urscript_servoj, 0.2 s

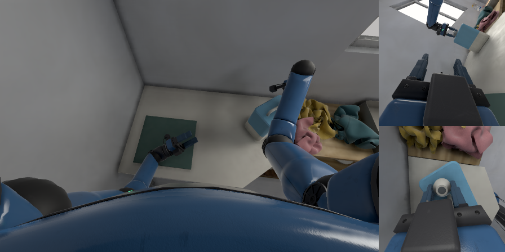R joints 25 30 80 -13 -101 52, 565 -492 225, 4 -25 -97, -98 -17 0, 42. L joints -9 0 51 125 -82 143, 412 -20 152, 33 -87 36, -4 -39 -92, 66. Torso joints 779. Camera 93 -1 904, 45 -1 -89, -2 -100 0
servoj([0.4326, 0.5226, 1.3971, -0.2185, -1.7672, 0.9037]) # right
rq_move(140) # right
servoj([-0.1567, 0.0031, 0.8898, 2.1804, -1.4384, 2.5024]) # left
rq_move(77) # left
set_torso([0.779])

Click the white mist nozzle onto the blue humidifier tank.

servoj([0.4325, 0.5149, 1.3741, -0.2168, -1.7362, 0.9110]) # right
rq_move(161) # right
